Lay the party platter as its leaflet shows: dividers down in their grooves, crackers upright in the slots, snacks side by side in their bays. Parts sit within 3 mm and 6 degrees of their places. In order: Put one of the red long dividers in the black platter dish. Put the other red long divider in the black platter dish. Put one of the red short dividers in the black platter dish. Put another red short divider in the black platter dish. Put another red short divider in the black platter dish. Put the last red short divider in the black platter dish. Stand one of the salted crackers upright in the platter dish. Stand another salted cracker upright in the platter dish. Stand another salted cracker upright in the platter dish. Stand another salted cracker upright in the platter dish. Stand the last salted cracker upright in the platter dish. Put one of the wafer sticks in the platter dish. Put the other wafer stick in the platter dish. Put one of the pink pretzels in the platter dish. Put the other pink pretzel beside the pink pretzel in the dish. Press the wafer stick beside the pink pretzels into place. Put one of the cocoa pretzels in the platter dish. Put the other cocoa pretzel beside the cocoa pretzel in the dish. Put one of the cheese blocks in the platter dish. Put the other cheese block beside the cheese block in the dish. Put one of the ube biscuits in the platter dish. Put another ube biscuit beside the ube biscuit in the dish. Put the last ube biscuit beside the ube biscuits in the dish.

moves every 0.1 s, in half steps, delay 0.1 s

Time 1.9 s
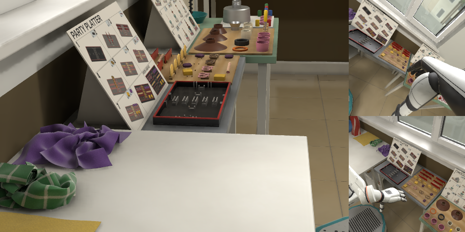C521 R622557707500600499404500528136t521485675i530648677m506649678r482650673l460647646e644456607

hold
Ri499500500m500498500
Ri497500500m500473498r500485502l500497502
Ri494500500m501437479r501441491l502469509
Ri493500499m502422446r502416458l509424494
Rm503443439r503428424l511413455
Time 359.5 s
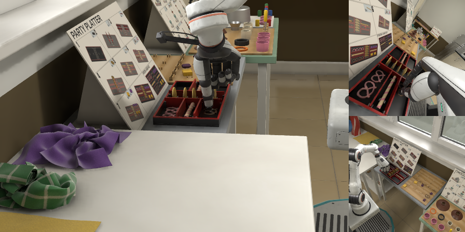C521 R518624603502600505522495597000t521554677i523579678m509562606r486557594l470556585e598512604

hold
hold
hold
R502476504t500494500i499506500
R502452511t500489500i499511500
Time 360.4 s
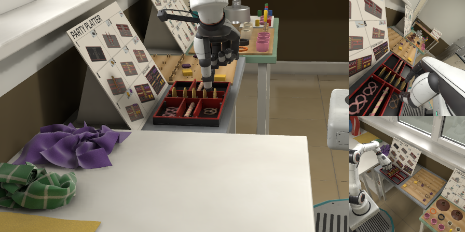C521 R519611613501600504519495598023t521535677i522598678m509562606r486557594l470556585e605508609

R510498606500494500500
R510500606502494501500i500501500
R508498605502492501500
R508498605502494501500
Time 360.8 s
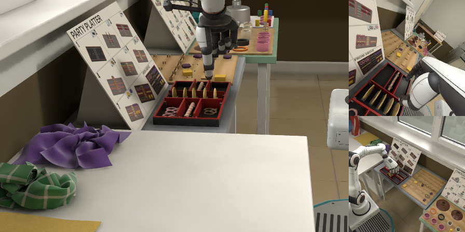C521 R520611636502600503514497599031t521530677i522603678m509562606r486557594l470556585e612505616

R510498606503494499500
R508498605502494501500
R508500605502494501500
R508500605502494501500
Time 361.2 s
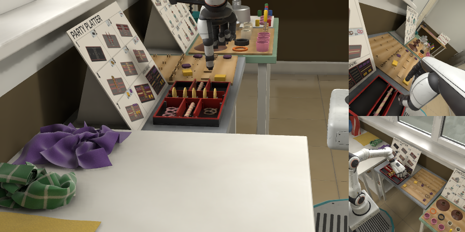C521 R522611659502600502509498600031t521530677i522603678m509562606r486557594l470556585e617504621

R508498605502494501500
R510498606503494502500
R508500605503494502500
R508500605502492501500
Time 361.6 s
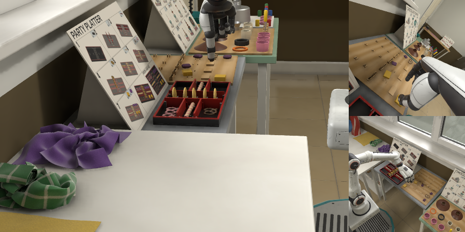C521 R524611682502600501504499600031t521530677i522603678m509562606r486557594l470556585e618504624

R508498605502492501500
R507498607503494502500
R508500605503494502500
R508500605502494501500
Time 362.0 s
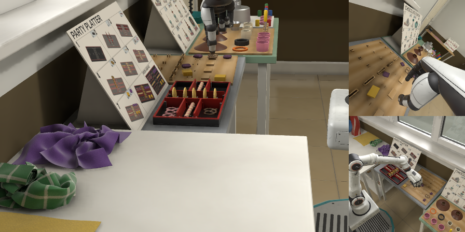C521 R526611705502600500498500600031t521530677i522603678m509562606r486557594l470556585e616505629

R508500603501494503500
R508506603501494503500
R509520594503496502500
R507536578503496502500
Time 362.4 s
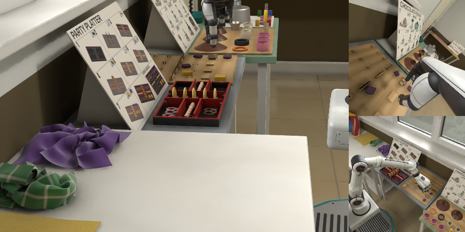C521 R528612727501600499493501600031t521530677i522603678m509562606r486557594l470556585e612507637

R503544554
R502540534503498502500
R501526517
hold
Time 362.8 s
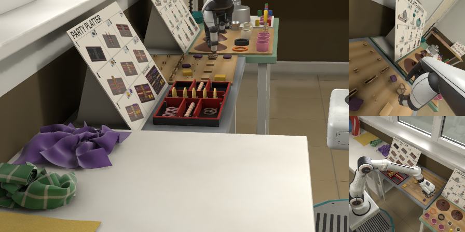C521 R528621738501600499491501600031t521530677i522603678m509562606r486557594l470556585e607510645

hold
hold
hold
hold
hold
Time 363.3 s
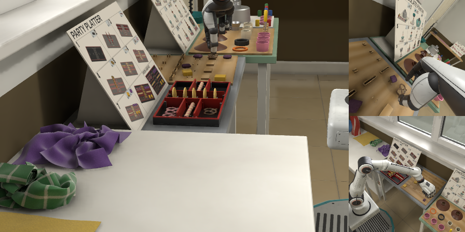C521 R528621738500600500491500600031t521530677i522603678m509562606r486557594l470556585e606511645

R501498498
hold
R501498498
hold
R501498498
R501500498
R501514498498502499500
R502528501
R502530501500502500500
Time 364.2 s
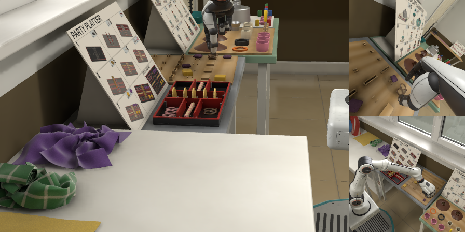C521 R528622738501600500492500600031t521530677i522603678m509562606r486557594l470556585e606511646

R501520498
R501510498
hold
hold
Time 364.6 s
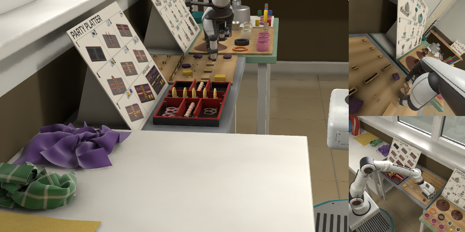C521 R528627738501600500493500600031t521530677i522603678m509562606r486557594l470556585e604512647

hold
Rt501506500i500496500
hold
R501502498t500505500
Rt500504500i500495500
Rt500504500i500495500
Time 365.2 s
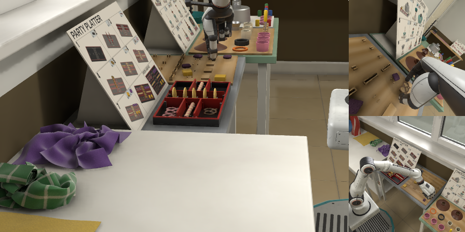C521 R528627738501600500493500600025t522535677i522601678m509562605r486557594l470556585e604512647

Rt500504500i500494500
Rt500501499i500497499
Rt500504499i501494499m500500496r500501496l501500497
Rm500499495r500500496
Rt500505499i501494499r500500496l501501496
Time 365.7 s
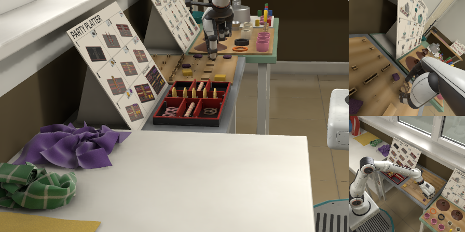C521 R528627738501600500493500600023t522536676i522600678m509562603r486558592l470556583e604512647

R501500498i500494499m500500495r500500496l501501496
Rm500500496r500500496
R501498498m500500496r500501496l500500497
R501492498m500501497r500501497l500501497
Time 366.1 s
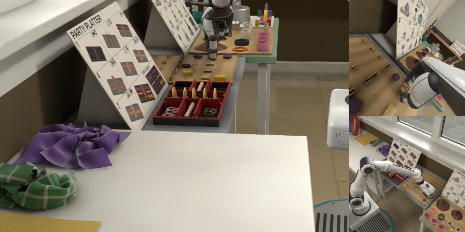C521 R528627738501600500493500600022t522537676i521599678m509561597r486557587l470557579e604512647

R501482498
R501464491m500501498r499502498
R501442477
R497438453
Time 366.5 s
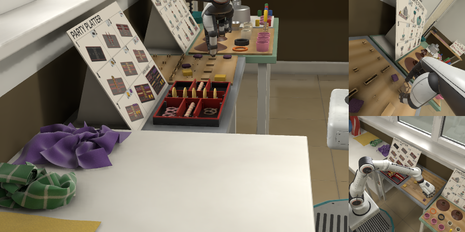C521 R528622737501600500493500600023t521536676i521599678m509562595r486559584l470558576e605511646

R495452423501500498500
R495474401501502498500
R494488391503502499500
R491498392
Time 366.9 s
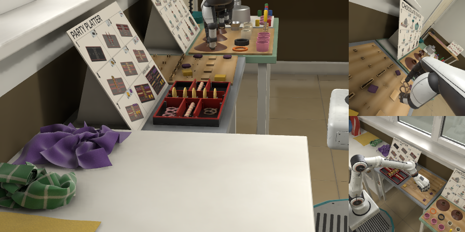C521 R527613720501600502494498600023t521536676i521599678m509562594r486559584l470558576e612507636

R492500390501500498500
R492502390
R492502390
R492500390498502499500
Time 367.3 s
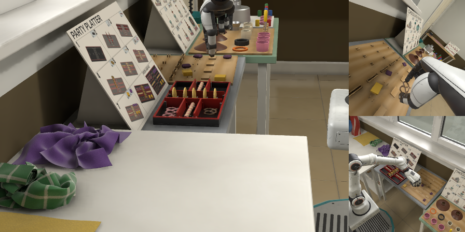C521 R524613697501600505494495600023t521536676i521599678m509562594r486559584l470558576e617504628

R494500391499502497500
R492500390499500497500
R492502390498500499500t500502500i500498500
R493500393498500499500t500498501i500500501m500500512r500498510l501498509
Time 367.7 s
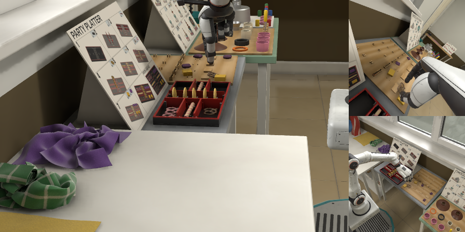C521 R522613673501600507495493600016t522541676i522595677m509562594r486559584l470558576e620504623

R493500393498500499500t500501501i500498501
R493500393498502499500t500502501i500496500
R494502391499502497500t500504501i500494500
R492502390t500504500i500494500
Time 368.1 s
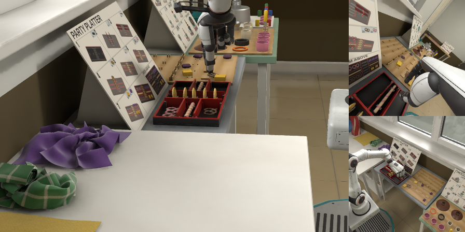C521 R521613650501600508497492600014t522542677i522592678m509562605r486557594l470556585e618504620

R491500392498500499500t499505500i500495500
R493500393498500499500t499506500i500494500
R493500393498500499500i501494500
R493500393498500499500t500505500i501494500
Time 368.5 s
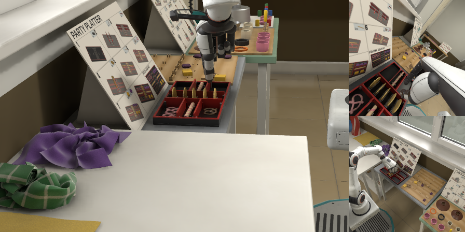C521 R519613626502599510497490599005t521548677i522585678m509562606r486557594l470556585e613505615

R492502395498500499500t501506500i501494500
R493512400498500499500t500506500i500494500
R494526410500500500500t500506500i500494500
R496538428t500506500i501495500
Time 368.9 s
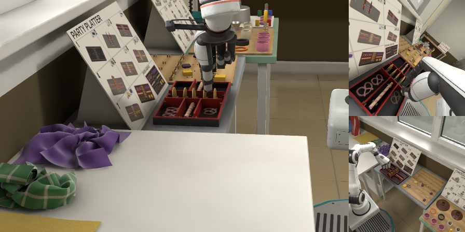C521 R517614604502599511497489599000t521554677i523578679m509562606r486557594l470556585e606508607

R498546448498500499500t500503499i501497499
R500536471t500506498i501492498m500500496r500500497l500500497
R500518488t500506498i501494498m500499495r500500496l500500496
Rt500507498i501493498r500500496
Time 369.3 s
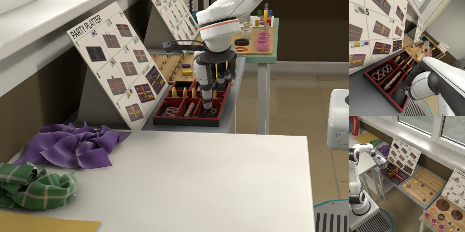C521 R516623594503599512498488599000t521557677i523575679m509562604r486557592l470556583e599513600

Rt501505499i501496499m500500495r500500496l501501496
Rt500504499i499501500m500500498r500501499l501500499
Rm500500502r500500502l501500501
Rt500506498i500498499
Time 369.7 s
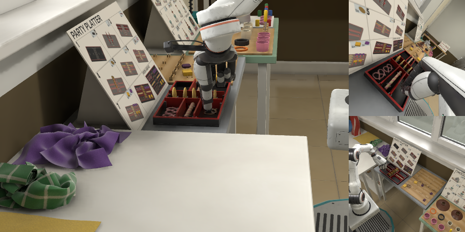C521 R516623594502599511498489599000t521556677i523573678m509562599r486558588l470556580e599513600

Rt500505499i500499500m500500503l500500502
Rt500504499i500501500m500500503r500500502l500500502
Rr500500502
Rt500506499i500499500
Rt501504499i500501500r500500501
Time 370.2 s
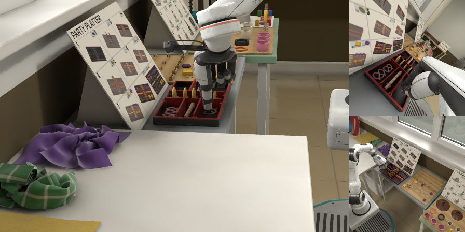C521 R516623594502599511497489599000t521556677i524573678m509561604r486557592l470556583e599513600

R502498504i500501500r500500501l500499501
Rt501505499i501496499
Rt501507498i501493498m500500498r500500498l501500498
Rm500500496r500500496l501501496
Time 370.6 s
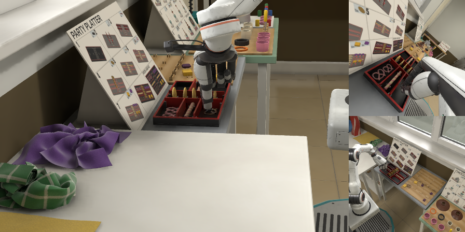C521 R516623595502599511497489599000t521558677i523576679m509561604r486557593l469555584e599512600

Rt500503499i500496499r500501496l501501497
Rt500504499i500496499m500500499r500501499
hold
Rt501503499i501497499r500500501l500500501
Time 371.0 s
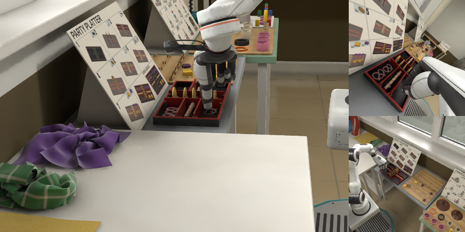C521 R516623595502599511497489599000t521558677i523576679m509561601r486558589l470556581e599512600

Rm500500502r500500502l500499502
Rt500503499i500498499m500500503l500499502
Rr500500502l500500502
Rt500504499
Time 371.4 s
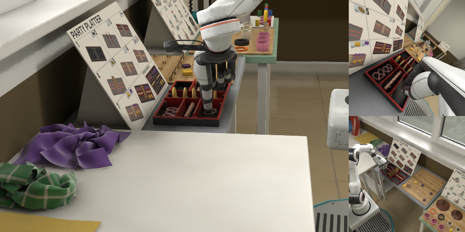C521 R516623595502599511497489599000t521556678i524573678m509561603r486558591l470555583e599512600

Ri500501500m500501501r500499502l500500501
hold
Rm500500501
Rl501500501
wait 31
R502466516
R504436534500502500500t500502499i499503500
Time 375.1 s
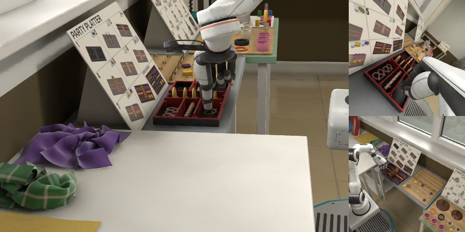C521 R516623595502599511497489599000t521555678i524572678m509562605r486557594l470555585e599512600

R507436564502506501500t501500499i499508502
R509460589504508500500t501499499i499507501
R510482606504508500500i499507500
R511494612504508500500
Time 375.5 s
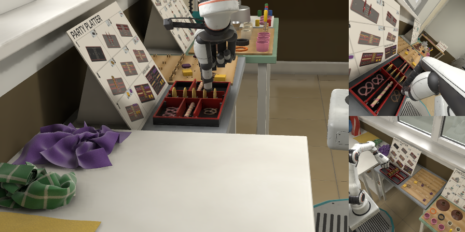C521 R517611607502599512501488599000t521555677i523575679m509562605r486557594l470555585e606508607

R511500612506510499500i500503499
R513500613507510500500
R511500612507508500500
R511500612506508502500
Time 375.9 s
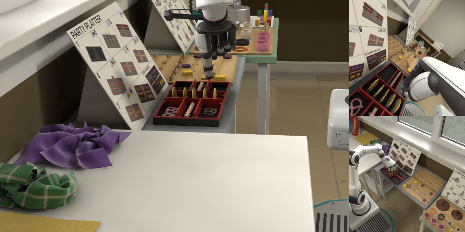C521 R519611631503599514507486599000t522554677i523579678m509562605r486557594l470555585e610506614

R511500612506510502500
R513500613509510501500
R512498610509508501500
R512504610506508502500
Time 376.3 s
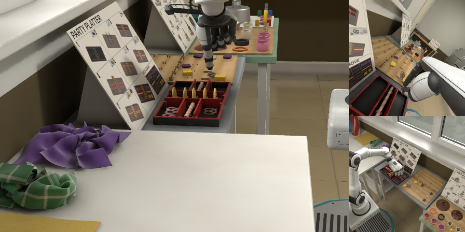C521 R522611655504598517513483598000t522554677i523579678m509562605r486557594l470555585e611505619

R510518602506508502500
R510532587507508500500
R508544565
R505546544
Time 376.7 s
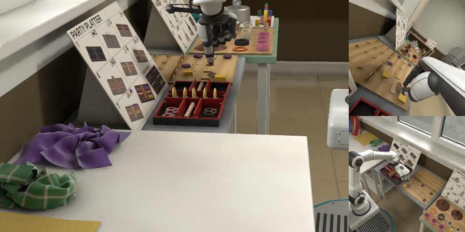C521 R524614677505598519519480596000t522554677i523579678m509562605r486557594l470555585e609506623

R504528524503502502500
R502508508
hold
hold
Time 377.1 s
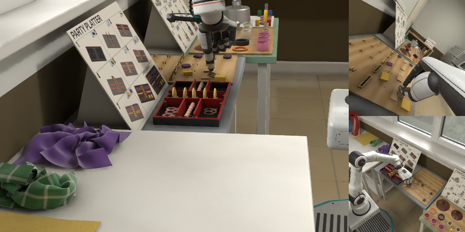C521 R524620683505598521520479596000t522554677i523579678m509562605r486557594l470555585e605508625

hold
R502508497507500497500
R502516494512498496500
R500518493511498498500
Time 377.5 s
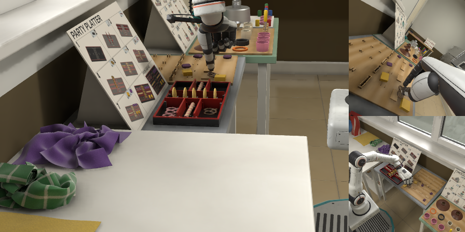C521 R525621683506597523520477595000t522554677i523579678m509562605r486557594l470555585e604508625

R502514497507500500500
R503508499
hold
R500500500
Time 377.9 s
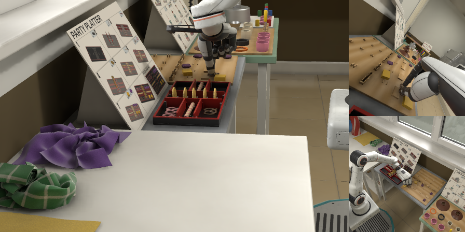C521 R525624682507596529519471594000t522555677i523579678m509562605r486557594l470555585e601509624

hold
Rt500499500
hold
R498498499
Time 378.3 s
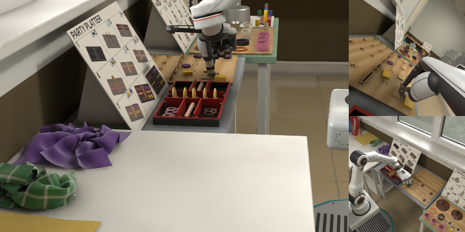C521 R525624682507596528519471594000t521555677i523579678m509562605r486557594l470555585e601509624

R494498498
R492498497t500499500
R491498496
R488500497t502498501
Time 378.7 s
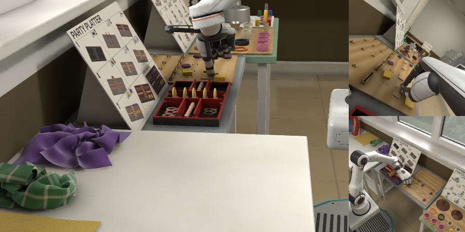C521 R524624682507596528519471594000t519555676i523579678m509562605r486557594l470555585e600510624

R488500497t503498501
R491498499t504498501
R496498500
Rt505499500
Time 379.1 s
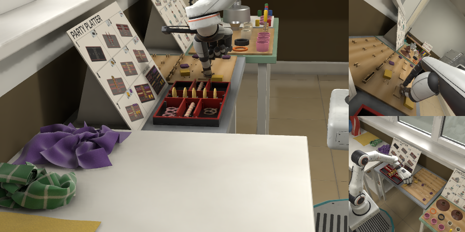C521 R521624681507596528519471594000t519553677i523579678m509562605r486557594l470555585e598510624

hold
Rt505500500
hold
hold
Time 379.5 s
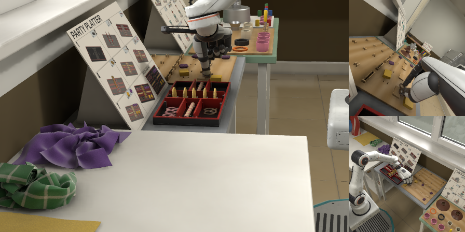C521 R521624681507596528519471594000t521553676i523579678m509562605r486557594l470555585e598510624

R502496501
Rt504501500
R498496499
R496496500t503502500
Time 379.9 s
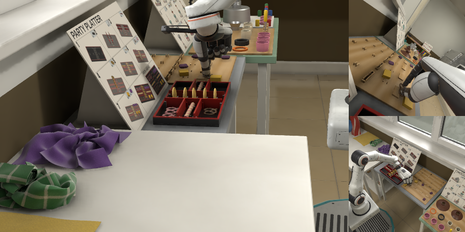C521 R521624681507596528519471594000t522553677i523579678m509562605r486557594l470555585e598510624

R494496498
R494498498t501501500
R495500497t498500500
R495500497t497500500
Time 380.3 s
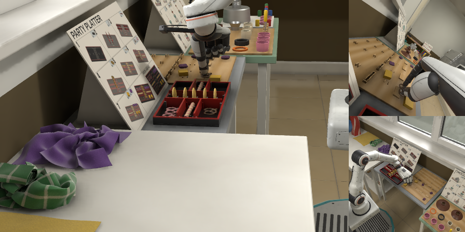C521 R519624681507596528519471594000t524554677i523579678m509562605r486557594l470555585e597511624

R497498498
R497498501
hold
hold
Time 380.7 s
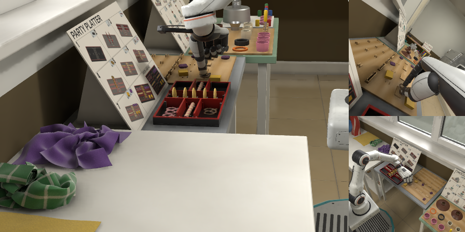C521 R518624680507596528519471594000t522554677i523579678m509562605r486557594l470555585e596511623

hold
hold
hold
R502498501492496502500
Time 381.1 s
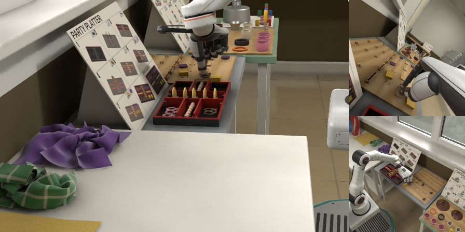C521 R518624680507596528519471594000t522554677i523579678m509562605r486557594l470555585e596511624

R502498504484492502500
R504498505482490503500
R502498504481490504500
R501498506481490504500
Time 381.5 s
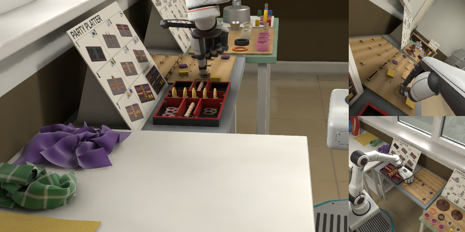C521 R518624681504598518514482597000t522554677i523579678m509562605r486557594l470555585e600509625

R501498506480490501500
R503500507480490501500
R501498506482492503500
R500498500489500502500
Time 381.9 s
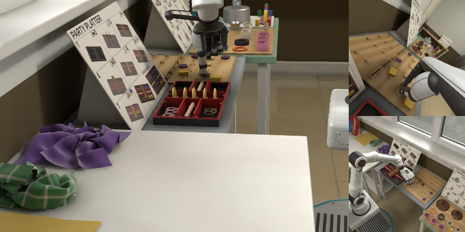C521 R518625681502600503507497600000t522554677i523579678m509562605r486557594l470555585e606508627

R498498496496508502500
R496500495500514500500
R494500494500518500500
R494500494500518500500
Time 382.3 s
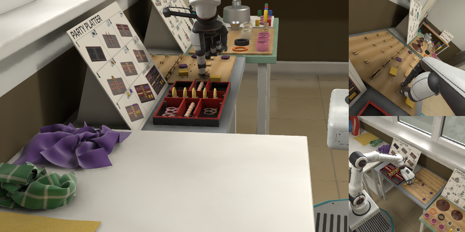C521 R517625680501600500514500599000t522554677i523579678m509562605r486557594l470555585e605508627

R494498494500518500500
R494500494500516500500
R496498495500514500500
R499496497
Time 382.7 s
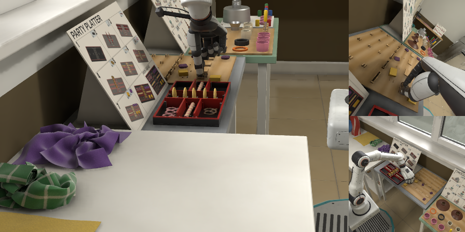C521 R516625679501600500527500596000t522555677i523579678m509562605r486557594l470555585e600510627

R500494500
R502490501500496500500
R502484501500494500500
R502482501500494500500
